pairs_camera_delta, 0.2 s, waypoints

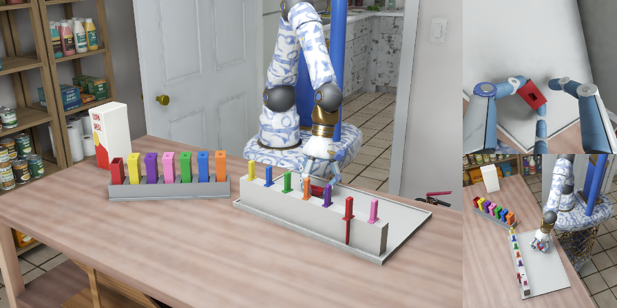R 223 97 1349, -14 98 17, -98 -15 9, 47, tips 0 -34 146, 21 12 143, -29 20 145. Base. Camera 1611, -4 -92 -38

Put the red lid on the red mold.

position x=+0 y=+0 z=+0 grip=-16 thumb thumb_x=+0 thumb_y=+8 thumb_z=-1 index index_x=+0 index_y=+0 index_z=+1 middle middle_x=+5 middle_y=-10 middle_z=-1 | base forward=+0 left=+0 turn_left=+0.0
